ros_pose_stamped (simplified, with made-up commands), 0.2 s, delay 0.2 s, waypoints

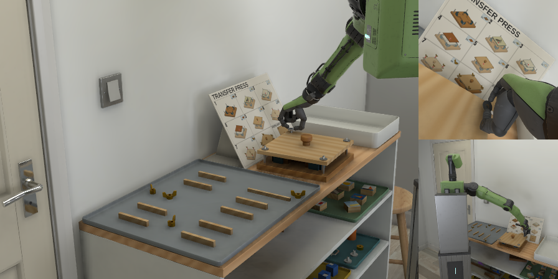R 148 -725 79, 3 -4 -100, 74 -67 5, 10, tips 17 29 107, 18 63 108, 6 44 68, -10 42 60. Base. Camera 631 1409 766, -8 -95 -31, -100 9 -2
pose: {position: {x: 0.1476, y: -0.7251, z: 0.0790}, orientation: {x: 0.914, y: 0.404, z: 0.007, w: 0.024}}
gripper: {position: 0.0097}
thumb: {thumb_x: 0.0173, thumb_y: 0.0289, thumb_z: 0.1069}
index: {index_x: 0.0176, index_y: 0.0633, index_z: 0.1080}
middle: {middle_x: 0.0065, middle_y: 0.0438, middle_z: 0.0678}
ring: {ring_x: -0.0099, ring_y: 0.0415, ring_z: 0.0602}
base: {forward: 0.0000, left: 0.0000, turn_left: 0.000}

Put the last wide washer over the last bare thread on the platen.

pose: {position: {x: 0.1474, y: -0.7254, z: 0.0761}, orientation: {x: 0.916, y: 0.399, z: 0.005, w: 0.025}}
gripper: {position: 0.0064}
thumb: {thumb_x: 0.0171, thumb_y: 0.0300, thumb_z: 0.1053}
index: {index_x: 0.0177, index_y: 0.0595, index_z: 0.1063}
middle: {middle_x: 0.0065, middle_y: 0.0438, middle_z: 0.0680}
ring: {ring_x: -0.0098, ring_y: 0.0415, ring_z: 0.0598}
